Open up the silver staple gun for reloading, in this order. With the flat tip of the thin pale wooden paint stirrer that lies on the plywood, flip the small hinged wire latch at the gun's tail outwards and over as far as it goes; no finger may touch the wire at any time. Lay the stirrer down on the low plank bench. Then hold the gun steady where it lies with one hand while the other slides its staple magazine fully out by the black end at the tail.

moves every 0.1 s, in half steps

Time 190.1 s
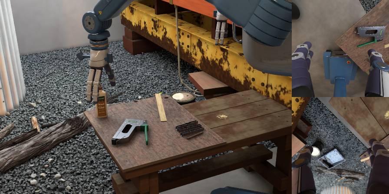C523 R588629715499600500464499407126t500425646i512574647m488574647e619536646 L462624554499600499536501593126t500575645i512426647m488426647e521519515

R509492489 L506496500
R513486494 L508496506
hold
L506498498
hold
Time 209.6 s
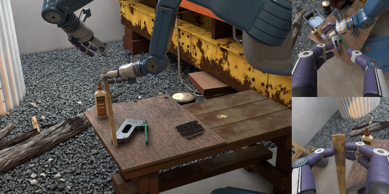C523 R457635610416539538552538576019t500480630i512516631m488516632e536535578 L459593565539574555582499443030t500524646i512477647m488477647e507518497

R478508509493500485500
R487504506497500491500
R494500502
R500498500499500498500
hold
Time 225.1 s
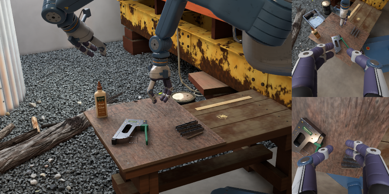C523 R508667627495599491585509553027t500475645i512519646m488519646e549537611 L459593565539574555582499443030t500524646i512477647m488477647e507518497

R435496439495554497500t500507499i500496499m500496499
R435496444494554500500t500510497i500494498m500494498
R437502443494554502500t500502501i500502501m500502501
R444510445494554502500m500504501
R449522441492554503500
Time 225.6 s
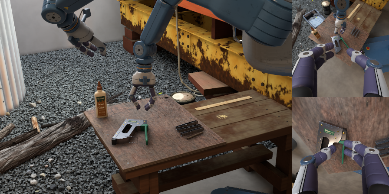C523 R491668612492599489599509507019t500481645i512517646m488517646e541542599 L459593565539574555582499443030t500524646i512477647m488477647e507518497

R454532437491552505500
R461534441491544505500i500501500
R475524458495532504500
R489514472497520503500
hold
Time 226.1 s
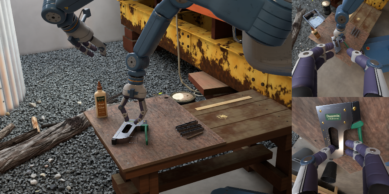C523 R481675600486598488596511473023t500480646i512519647m488519646e538551591 L459593565539574555582499443030t500524646i512477647m488477647e507518497

hold
hold
hold
hold
R504498499
hold
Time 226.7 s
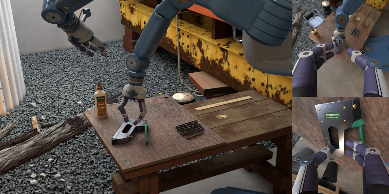C523 R481675600485598488595511472023t500480646i512519647m488519646e538551591 L459593565539574555582499443030t500524646i512477647m488477647e507518497

hold
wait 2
L509498497
L509502497
R503494497e503538501 L508504497e482562502
Re503538501 L508508497e482568502
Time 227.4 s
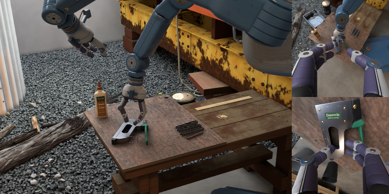C523 R481675600485598488595511472023t500480646i512519647m488519646e538551591 L459594565538574555582499443030t500524646i512477647m488477647e507519497

Re503538501 L508510497e482570502
Re503538501 L508512497e482572502
Re501538502 L509516497e482576502
Re501538502 L509520497e482578504
Re501538502 L508522497e482580504
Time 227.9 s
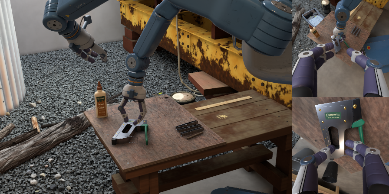C523 R481675600485598488595511472023t500480646i512519647m488519646e538551591 L459599565539574555582499443030t500524646i512477647m488477647e507524497

Re501538502 L508524499e482582504
Re501540502 L508530497e482586504
Re501538502 L508530497e482588502
R502496499e501538502 L508532497e482588502
Re501540502 L509534497e482590504
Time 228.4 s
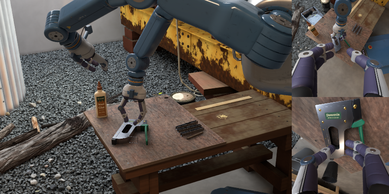C523 R481675601485598488595511472023t500480646i512519647m488519646e538551590 L459607565539574555582499443030t500524646i512477647m488477647e507532497

Re501540502 L508536497e482592504
Re501540502 L508540497e482594502
Re501538502 L508540497e482594502
Re501540502 L508542497e482594504
Re501540502 L508542497e482594504
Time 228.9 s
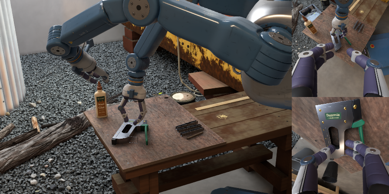C523 R481675601485598488595511472023t500480646i512519647m488519646e540552590 L459619565539574555582499443030t500524646i512477647m488477647e507542497

Re501540502 L508534497e484588503
Re501542502 L508538497e484592503
Re501542502 L508538497e484592503
Re501542502 L508536497e484588503
Re501542502 L508534497e484588503
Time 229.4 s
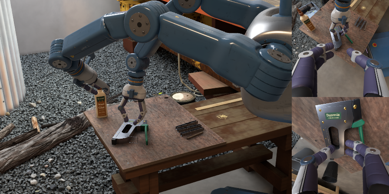C523 R481675601485598488595511472023t500480646i512519647m488519646e542554589 L459629565539574555582499443030t500524646i512477647m488477647e507553497

Re501542502 L508536497e484588503
Re499544503 L508536497e484588503
Re499544503 L508536497e486588503
Re501544502 L508538497e486590503
Re501546502 L508538497e486590503
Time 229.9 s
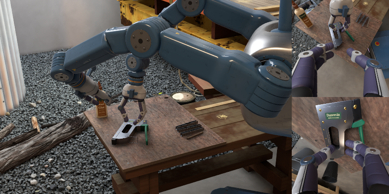C523 R481675600485598488595511472023t500480646i512519647m488519646e544557587 L459639565539574555582499443030t500524646i512477647m488477647e507563497

Re501546502 L508540497e484592503
R502498499e501548502 L508542497e484594503
Re501548502 L508544497e484594503
Re499548503 L506544498e484592503
Re499546503 L506542498e484590503
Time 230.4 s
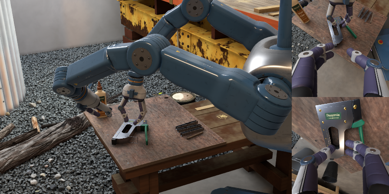C523 R481675601485598488595511472023t500480646i512519647m488519646e548561586 L459650565539574555582499443030t500524646i512477647m488477647e507575497

R501498497e497546503 L506538498e486586503
Re497548503 L508534497e486582503
Re497548503 L508536497e486584503
Re497548503 L508536497e486584503
Re497548503 L506536498e486586503
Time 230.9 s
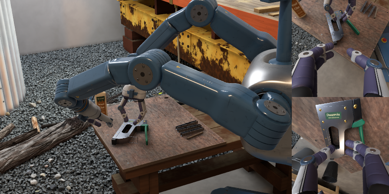C523 R481675600485598488595511472023t500480646i512519647m488519646e551565584 L459660565539574555582499443030t500524646i512477647m488477647e506585497

Re497548503 L505532496e488582502
Re497550505 L507532496e488580502
R502500499e496548506 L508530497e488578502
Re492544507 L506524498e486572503
Re490542508 L506522498e486568503
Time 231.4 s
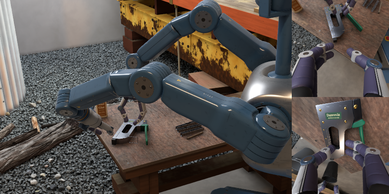C523 R481675601485598488595511472023t500480646i512519647m488519646e555570583 L459668565539574555582499443030t500524646i512477647m488477647e507594497

Re489540506 L508522497e486566503
Re487538506 L508520497e486564503
Re485536507 L506514498e486558503
Re485534507 L506512498e486556503
L506508498e488554502
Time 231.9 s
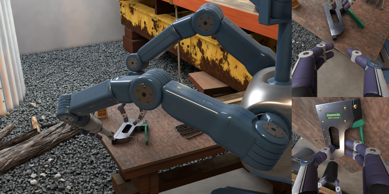C523 R481675600485598488595511472023t500480646i512519647m488519646e556573583 L459673565539574555582499443030t500524646i512477647m488477647e507599497

R504500499 L506506498
hold
hold
hold
R502504499
R501512497
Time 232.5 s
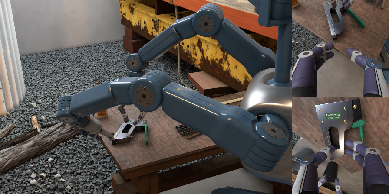C523 R481676601485598488595511472023t500480646i512519647m488519646e557574583 L459673565539574555582499443030t500524646i512477647m488477647e507601497

R503520497501500502500
R505528496
R503528497
R503526497
R501522497
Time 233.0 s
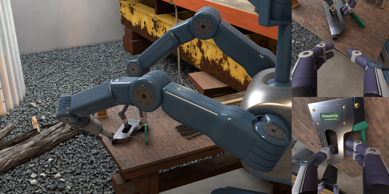C523 R481682600484598488595512472023t500480646i512519647m488519646e554576583 L459674565539574555582499443030t500524646i512477647m488477647e507601497

R501520497
R501516497
R503512497
hold
hold
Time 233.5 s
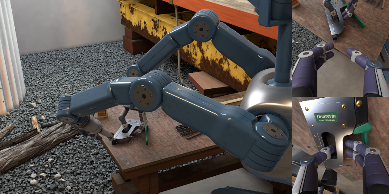C523 R481686600484598488595512472023t500480646i512519647m488519646e553578583 L459674565539574555582499443030t500524646i512477647m488477647e507601497

hold
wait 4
Rt500506500i500495500m500495500 L509500501
L511504507
Rt500506500i500495500 L511508515
Rt500501500i500494500m500495500 L514512523
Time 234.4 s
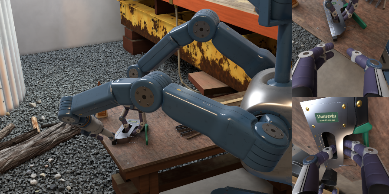C523 R481686600484598488595512472013t500484646i512515647m488515646e553578583 L460675567539574555582499443030t500524646i512477647m488477647e507602498

Ri500495500m500495500 L516514528501500502500
Ri500499500m500495500 L517514532
Rt500509497i500496498m500497499 L516514530
Rt500520491i500488494m500490495 L515514527500502500500
Rt500529485i500481491m500483491 L513510519
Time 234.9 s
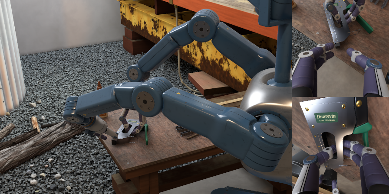C523 R481686600484598488595512472009t500485646i512512646m488512646e553578583 L462679575539574554582499442030t500524646i512477647m488477647e507607503

Rt500529484i500479490m500480490 L512506511
L511500503
hold
hold
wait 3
L507496496
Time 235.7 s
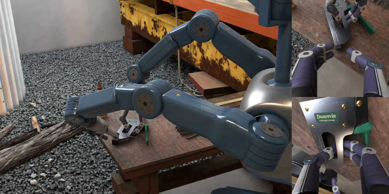C523 R481686600484598488595512472008t500486645i512512646m488512646e553578583 L462680577539574555582499443030t500524646i512477647m488477647e508609504

hold
hold
hold
L511502496
L513506500501500502500
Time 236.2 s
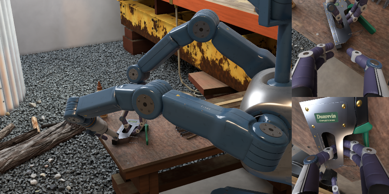C523 R481686600484598488595512472008t500486645i512512646m488512646e553578583 L462681577539574555582500443030t500524646i512477647m488477647e507610504

L515514506501498502500
L516518511
L516520511
L514518510
L515514506
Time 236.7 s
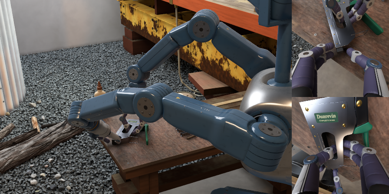C523 R481686600484598488595512472008t500486645i512512646m488512646e553578583 L463686580538575555582500443030t500524646i512477647m488477647e508613506

L514508504
L513502502
L511500501
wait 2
L511498494
Lm500499500
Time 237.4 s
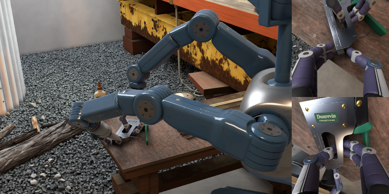C523 R481686600484598488595512472008t500486645i512512646m488512646e553578583 L464687582538575555582500443029t500524646i512477647m488478647e508615507

Lt500495500i500506500m500505500
hold
Lt500495500i500506500
Lt500495500i500506500m500505500
Lt500497500i500501500m500505500
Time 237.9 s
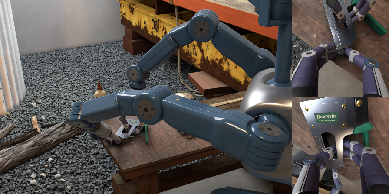C523 R481686600484598488595512472008t500486645i512512646m488512646e553578583 L464687582538575555582500443020t500519646i512482648m488482647e508615507

Lt500499500m500505500
Lt500500499m500506500
Li500501499m500506500
Lm500506499
Lm500506500
Lm500506500
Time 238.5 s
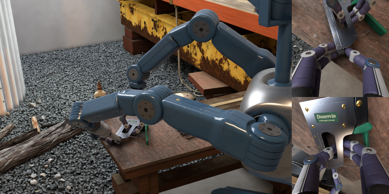C523 R481686600484598488595512472008t500486645i512512646m488512646e553578583 L464687582537575555582500443018t500519646i512481647m488488647e508615507

Lt500494498i500506498m500504498
Rm500479490 Lt500483493i500514495m500512494
Lt500473487i500520492m500519490
Lt500472485i500521491m500521489
Lt500474486i500521491
Lt500474487
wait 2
L511498494
L509498491
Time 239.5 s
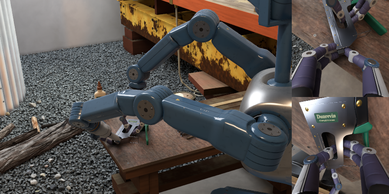C523 R481686600484598488595512472008t500486645i512512646m488512646e553578583 L464687581538575555582500443012t500516644i512484646m488490646e508615507

L508498487
L506498481
L504498473
L500498462
L496498451500500500500
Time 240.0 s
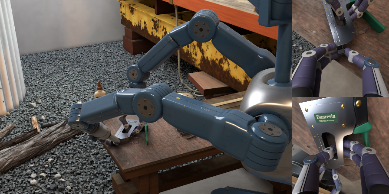C523 R481686599484598488595512472008t500486645i512512646m488512646e553578583 L463687578537574555583500444012t500516645i512484646m488490646e507612505

L494498445
L494498445
L493498448500502500500
L493498448
L492498446
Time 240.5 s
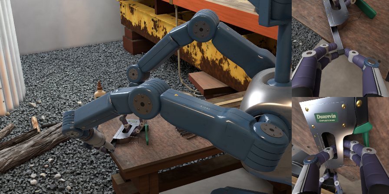C523 R481686600484598488595512472008t500486645i512512646m488512646e553578583 L459687565537574556583501444012t500516645i512485646m488490646e505607498

L492498446
L493498448
L492498452
L494498456
L497498467
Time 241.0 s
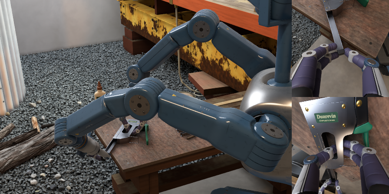C523 R481686600484598488595512472008t500486645i512512646m488512646e553578583 L456687553537574556583501444012t500516645i512485646m488490646e502604491

L501498477
L501498485
L503498489
hold
hold
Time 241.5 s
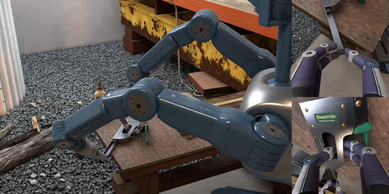C523 R481686599484598488595512472008t500486645i512512646m488512646e553578583 L455687549537574556583501444012t500516645i512484646m488490646e502603490

hold
R504498499
L503498495
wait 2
Rt500525487i500482492m500481491 L504498499t500477489i500518493m500519491
Rt500512495i500491497m500491496 L504498501t500489495i500508497m500509496
Rt500499500i500501500m500501500 Lt500501500i500499500m500499500
